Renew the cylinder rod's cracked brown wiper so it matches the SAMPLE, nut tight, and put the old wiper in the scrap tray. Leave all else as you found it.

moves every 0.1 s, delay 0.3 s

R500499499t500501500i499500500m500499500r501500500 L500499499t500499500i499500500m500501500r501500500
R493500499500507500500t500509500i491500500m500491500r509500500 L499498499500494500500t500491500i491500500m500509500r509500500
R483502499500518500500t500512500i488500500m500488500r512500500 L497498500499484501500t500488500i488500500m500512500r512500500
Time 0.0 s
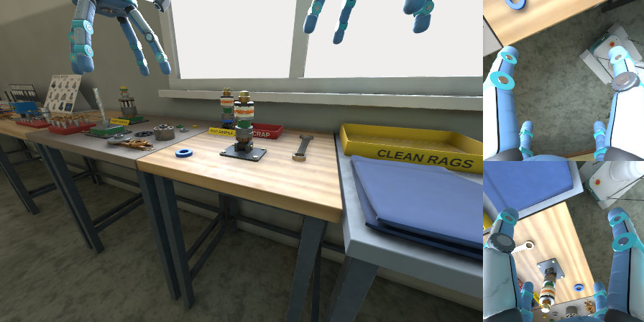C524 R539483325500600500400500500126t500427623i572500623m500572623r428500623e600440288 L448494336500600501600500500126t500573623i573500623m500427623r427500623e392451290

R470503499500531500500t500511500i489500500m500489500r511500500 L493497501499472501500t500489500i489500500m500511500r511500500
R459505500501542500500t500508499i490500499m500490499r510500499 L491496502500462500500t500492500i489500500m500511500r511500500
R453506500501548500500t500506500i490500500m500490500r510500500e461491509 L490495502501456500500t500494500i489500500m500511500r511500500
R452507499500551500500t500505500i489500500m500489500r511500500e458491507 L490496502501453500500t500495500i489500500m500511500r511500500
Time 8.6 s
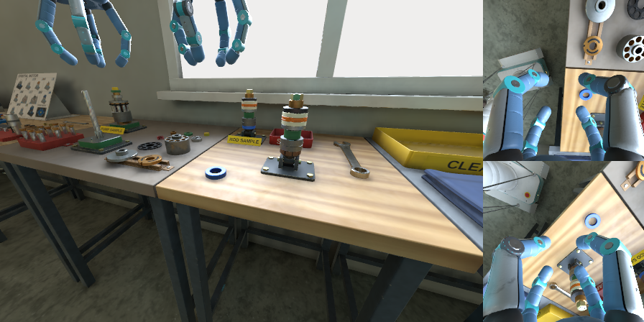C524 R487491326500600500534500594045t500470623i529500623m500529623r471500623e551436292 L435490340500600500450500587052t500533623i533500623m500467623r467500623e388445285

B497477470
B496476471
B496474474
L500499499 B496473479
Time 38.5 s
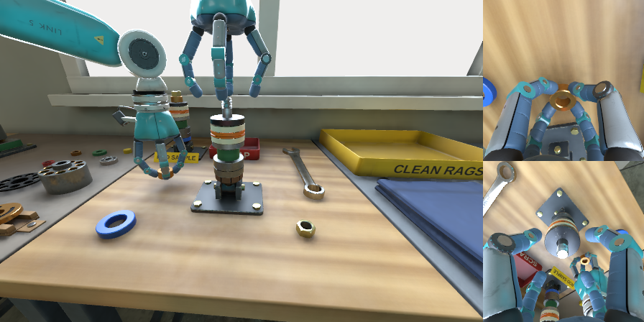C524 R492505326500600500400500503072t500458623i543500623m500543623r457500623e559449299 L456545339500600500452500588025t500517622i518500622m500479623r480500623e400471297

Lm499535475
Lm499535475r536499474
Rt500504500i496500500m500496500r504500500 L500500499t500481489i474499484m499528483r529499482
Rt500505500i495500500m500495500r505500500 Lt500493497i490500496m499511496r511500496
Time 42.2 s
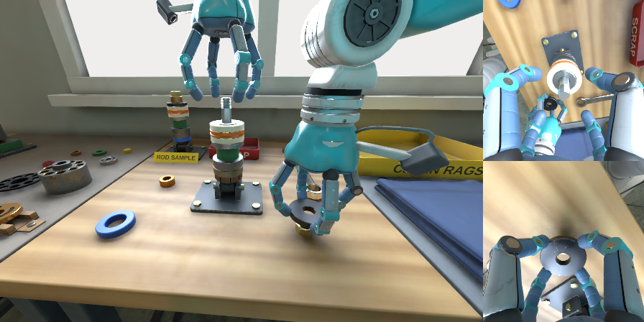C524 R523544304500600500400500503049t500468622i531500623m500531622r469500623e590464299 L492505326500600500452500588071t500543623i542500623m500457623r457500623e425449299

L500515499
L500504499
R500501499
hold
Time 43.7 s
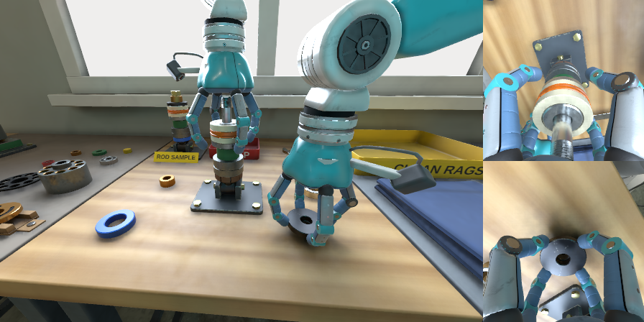C524 R523547304500600500400500503049t500468622i531500623m500531622r469500623e589466299 L492522327500600500452500588071t500543623i542500623m500458623r457500623e425457301

Rt500497500i503500500m500503500r497500500 Lt500495500i495500500m500505500r505500500
Rt500492500i508500500m500508500r491500500 Lt500495500i495500500m500505500r505500500
Rt500485500i515500500m500515500r485500500 Lt500495500i495500500m500506500r505500500
Rt500489500i513500500 Lt500495500i495500500m500501500r505500500
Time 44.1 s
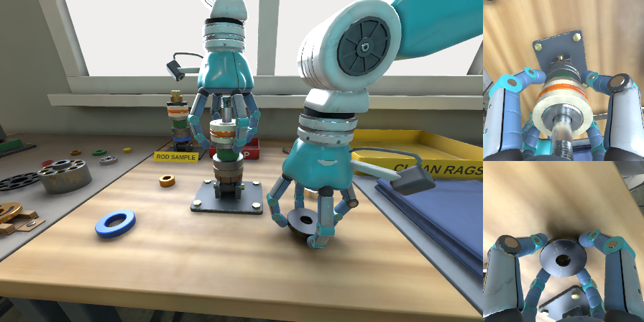C524 R523548304500600500400500503054t500466623i534500623m500533623r466500623e589466299 L492522327500600500453500588059t500536623i536500623m500463623r463500623e425457301

Rt500493500i508500500r492500500 Lt500493498i490500497m500511497r510500497
Lt500478491i468500485m500533485r532500486
Lt500466480i454500468m500548467r546500468
Lt500463475i451500461m500550460r549500461
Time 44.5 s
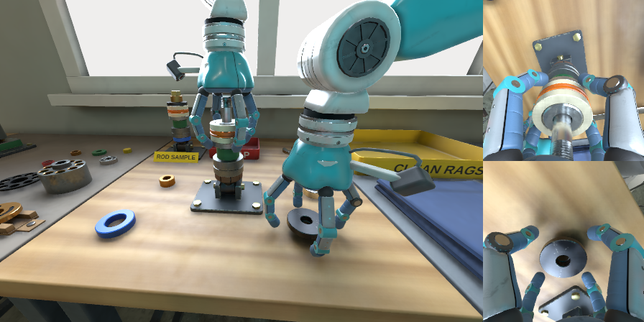C524 R523548304500600500400500503080t500453623i547500623m500546623r453500623e589467299 L492522327500600500453500588053t500532623i533500624m500466624r467500624e425457301

R500492499 L500492499t500463476m500550461r549500462
R500481499 L500481499t500464477i452500462r548500463
R500467500501501500500 L500468499
R501455500501504501500 L500459498
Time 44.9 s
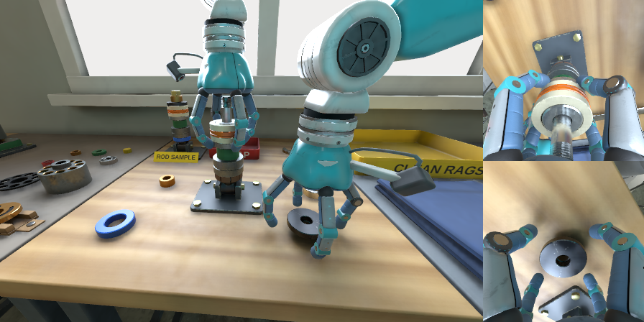C524 R523547304500600500400500503083t500451623i548500623m500548623r452500623e589467299 L492522327500600500452500588048t500529622i531500622m500468623r469500622e425457301

R502454503502514503500 L500455499
R504463508505527507500e518477489 L499454500
R505474511505537511500 L492465502
R506480513504543514500 L482479505
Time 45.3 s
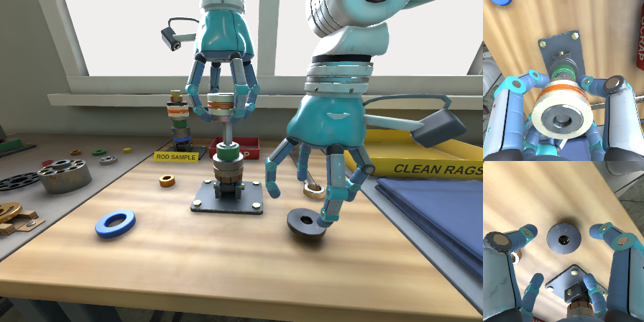C524 R523532305498600501400498508084t500451623i548500623m500548623r452500623e591459298 L492509327500600500453500588048t500529622i531500622m500468623r469500622e424452300

R503485513502545517500 L470496509
R499486512500545519500 L459508513
R492487509498543522500e517502491 L454515515
R485488506496542525500e512505494 L453519515
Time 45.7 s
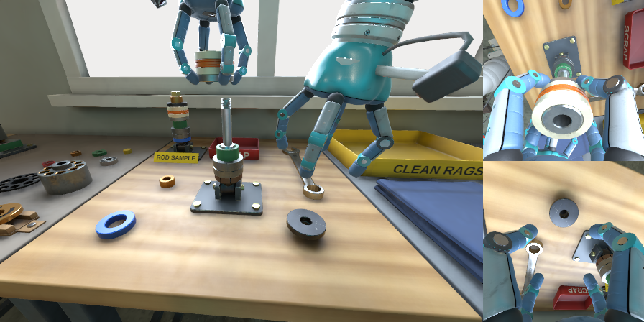C524 R525522311485598512422481560084t500451623i548500623m500548623r452500623e600453293 L486498329500600500453500588048t500529622i531500622m500468623r469500622e422445298

R478489502492540527500e508511498 L458523513
R471490501489538530500 L464531511
R467492499487534531500 L473539509
R467494498486530529500 L483545505
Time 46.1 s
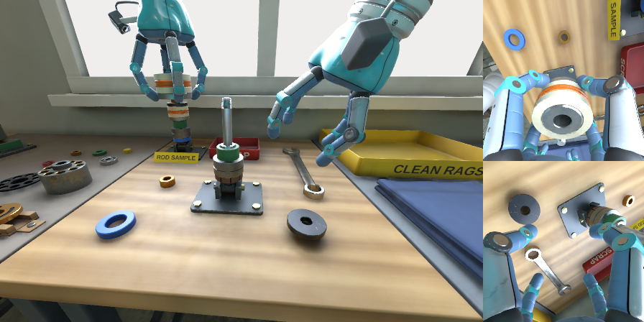C524 R520517315464590524482468593084t500451623i548500623m500548623r452500623e608454289 L467505335500600500452500588048t500529622i531500622m500468623r469500622e407450296

R472500499488522523500 L492542501
R479509501492512514500 L497533499
R488511502496505506500 L500519499
R495506501 L501507499
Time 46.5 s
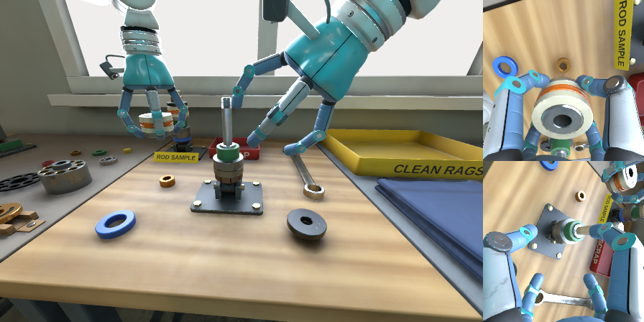C524 R505514315442575531538492592084t500451623i548500623m500548623r452500623e608464291 L456524338500600500452500588048t500529622i531500622m500468623r469500622e399458295

L501499499
R500499498
hold
hold
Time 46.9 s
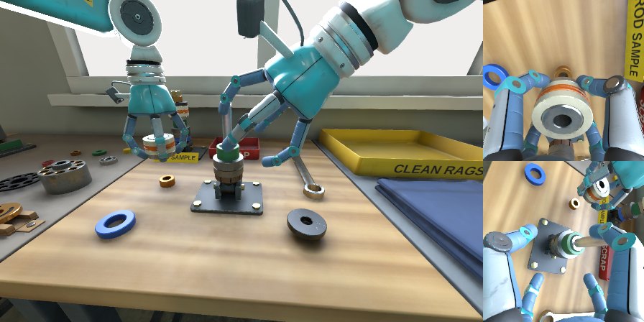C524 R500518316438572531545500589084t500451623i548500623m500548623r452500623e605472293 L456532339500600500452500588048t500529622i531500622m500468623r469500622e399464296

hold
hold
L500496498
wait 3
Rt500499501i503500500m500501501r497500500 Li452499463r548499463
Rt500493502i511500500m500507502r489500500
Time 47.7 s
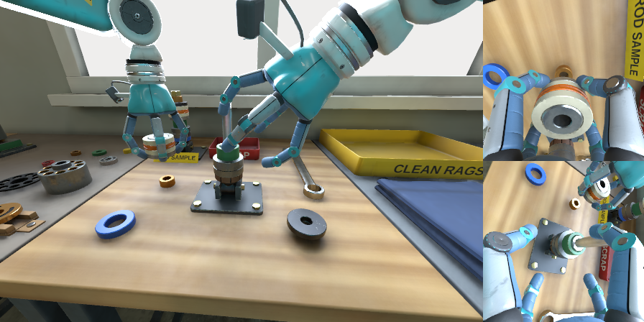C524 R500518316438572531545500589084t500451623i548500623m500548623r452500623e605472293 L456532338500600500453500588048t500529622i531500622m500468623r469500622e399464296

Rt500485502i529500497m500516502r471500497 Li452499463r548499463
Rt500483500i539500490m500520500r461500490 Li452499463r548499463
Rt500485499i532500488m500517499r468500488 Li452499463r548499463
Rt500490498m500509498 Li452499463r548499463
Ri510500492r490500492 Li452499463r548499463
Ri508500493r492500493 Li452499463r548499463
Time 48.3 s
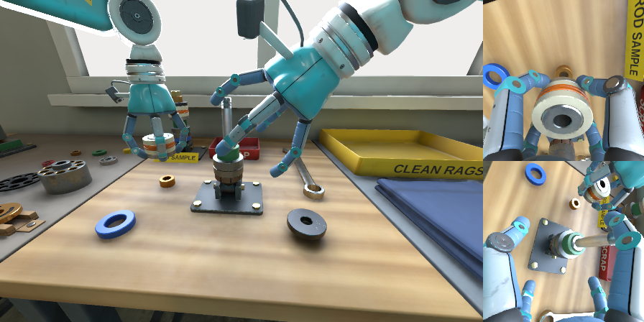C524 R500518316438572531545500589112t500437625i575500622m500563625r425500622e605472293 L456532338500600500452500588048t500529622i531500622m500468623r469500622e399464296

Ri507500494r493500494 Li452499463r548499463
Rt500509501m500496500 Li452498463r548498463
Rt500526505 Li452498463r548498463
Rt500539505 Li452498463r548498463
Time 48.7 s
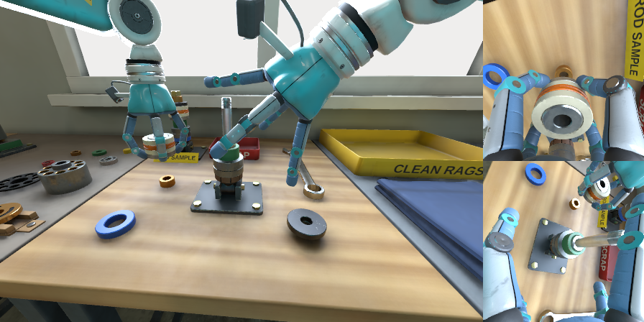C524 R500518316438572531545500589126t500428623i593500611m500572623r407500611e605472293 L456532338500600500452500588048t500529622i531500622m500468623r469500622e399464296

Rt500537501 Li452498463r548498463
Rt500526498 Li452498463r548498463
Rt500515496 Li452498463r548498463
Rt500508496 Li452498463r548498463
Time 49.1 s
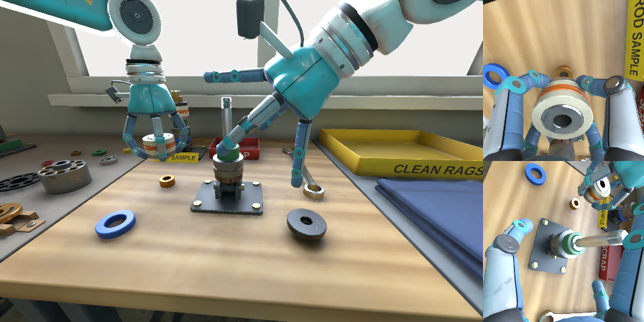C524 R500518316438572531545500589103t500451628i597500608m500568623r403500608e605472293 L456532338500600500452500588048t500529622i531500622m500468623r469500622e399464296

Li452498463r548498463
Li452498463r548498463
Li452498463r548498463
Li452498463r548498463
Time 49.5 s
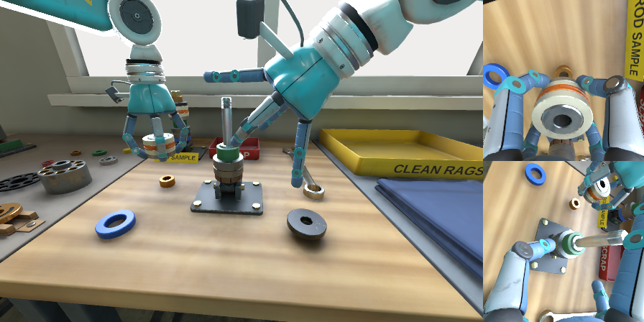C524 R500518316438572531545500589076t500478625i597500608m500568623r403500608e605472293 L456532338500600500452500588048t500529622i531500622m500468623r469500622e399464296

Li452498463r548498463
Li452498463r548498463
R498502500 L500501500i452498463r548498463
R494509502 L499507501i452498463r548498463
R489516504 L499514500i452498463r548498463
R486519505e485513507 L499519500i452498463r548498463
R486519505 L499520499i452498463r548498463
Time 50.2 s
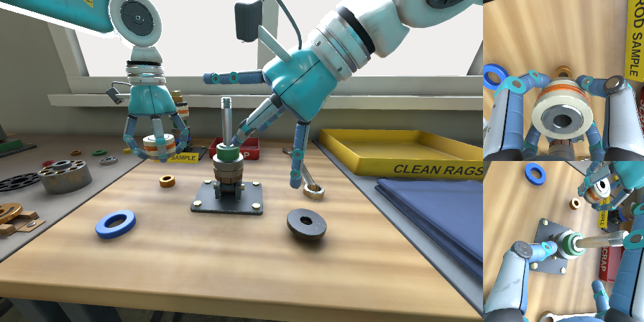C524 R500519316438572531545500589074t500480623i597500608m500568623r403500608e604472293 L456533339500600500452500588048t500529622i531500622m500468623r469500622e399464296

R488517505 L500518499i452498463r548498463
R489514504 L500514499i452498463r548498463e504506502
R490512504 L500510499i452498463r548498463
R493508503 L500504499i452498462r548498463
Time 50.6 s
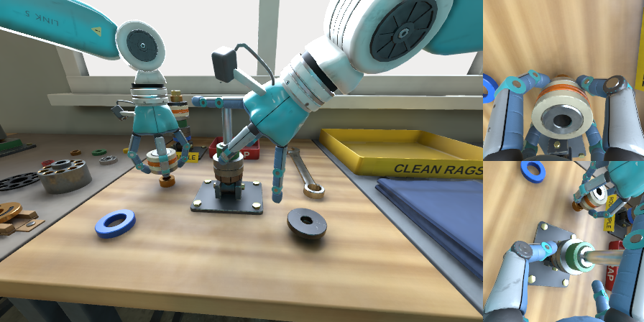C524 R494528318438572531545500589074t500480623i597500608m500568623r403500608e599478296 L456542339500600500452500588048t500529622i531500622m500468623r469500622e400469296

R497503500 Li452498462r548498463
Li452498463r548498463
R500499499 Li452498463r548498463
Li452498463r548498463
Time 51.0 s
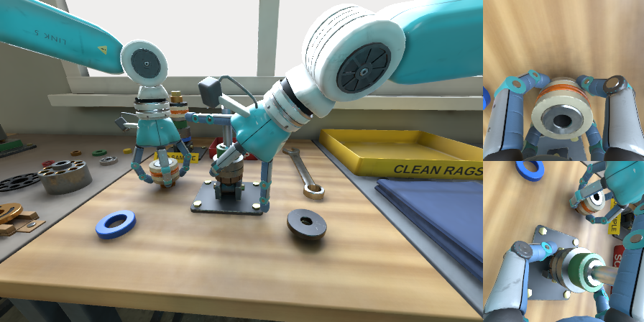C524 R490533320438572531545500589074t500480623i597500608m500568623r403500608e594483297 L456547339500600500453500588048t500529622i531500622m500468623r469500622e401471297

Rt500504500i499500500m500495500r501500501 L500500499t500480491i470498486m500531486r530498486
R500498499 Lt500501500i499500500m500501500r501500500
Rt500505500m500495500 Lt500501500i501500500m500499500r499500500
Rt500505500m500496500 Lt500502500i502500500m500498500r498500500
Rt500505500m500496500 Lt500503500i502500500m500497500r497500500
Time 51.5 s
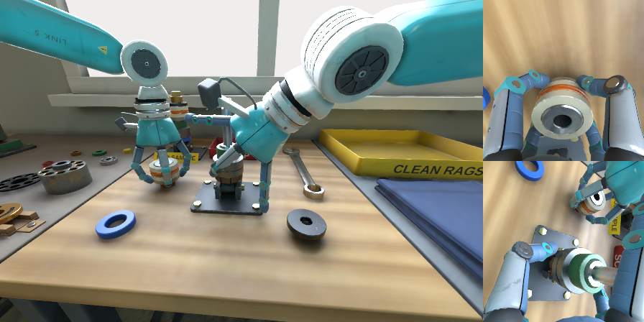C524 R490533320438572531545500589070t500482623i596500609m500565623r403500608e594483297 L456547339500600500452500588049t500530622i531500622m500468623r469500622e401471297

Rt500505500m500496500 Lt500508500i507500500m500493500r493500500
Rt500505500m500496500 Lt500517500i516500500m500485500r484500500
Rt500505500m500495500 Lt500519500i520500500m500482500r481500500
Rt500505500m500495500 Lt500514500i515500500
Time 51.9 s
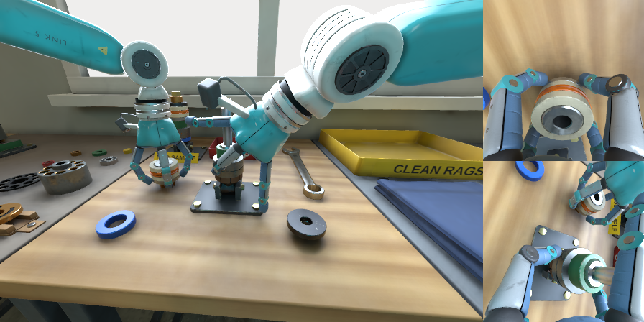C524 R490533320438572531545500589059t500488623i593500612m500560623r404500608e594483297 L456547339500600500453500588056t500534622i534500623m500464623r465500623e401472297

Rt500501499m500499500 L500498499r492500500
Rt500515490i502500498m500474499r502500501
Rt500527477i499500500m500450488r504500503
Rt500533467i497500502m500437475r505500504
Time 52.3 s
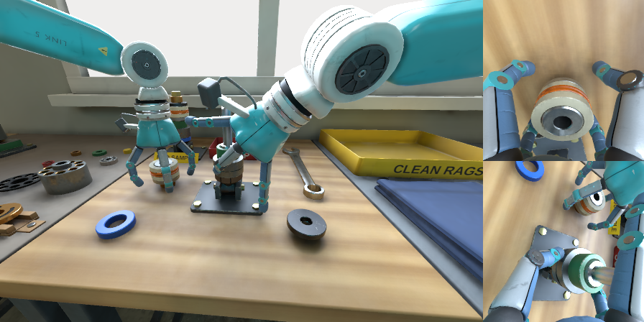C524 R490533320438572531545500589051t500492624i593500612m500557623r404500608e594483297 L456547339500600500452500588092t500553623i553500623m500447623r447500623e401472297

Rt500531469i496500503r505500504
R500492499t500531470i497500502m500437474r505500504 L500492499
R500481499r505500504 L500480499
R500469499r506500504 L500465498501502500500
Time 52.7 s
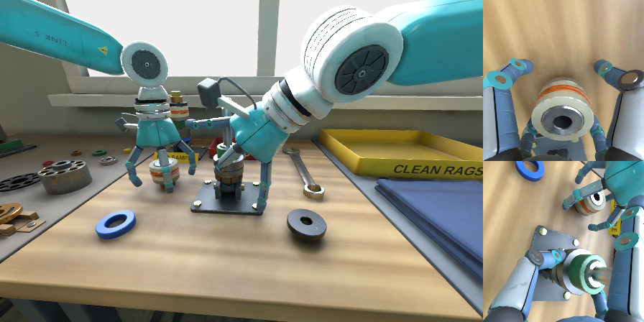C524 R490533320438572531545500590047t500495621i588500615m500555623r408500612e594483297 L456547339500600500453500588095t500554623i554500623m500445623r445500623e401472297

R501463499i501500499r506500504e502474501 L500453496502505499500
R501459499r506500504e503472500 L501454490504514496500
R501459499r506500503e502473499 L500466483508528493500
R500459498e500474499 L500477477512538491500
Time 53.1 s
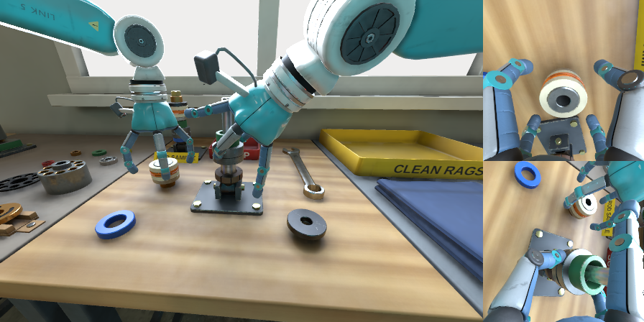C524 R490525320438572531545500589047t500495621i583500619m500555623r414500616e594479297 L456537339500600501454499589095t500554623i554500623m500445623r445500623e399467296

R500460498e500476500 L500485473516544490500
R500461498t500530471r504500502e500476497 L500488472518545491500
R501459500e501476496 L502487474520545492500e465499473
R508467497e507481494 L504490476522544493500
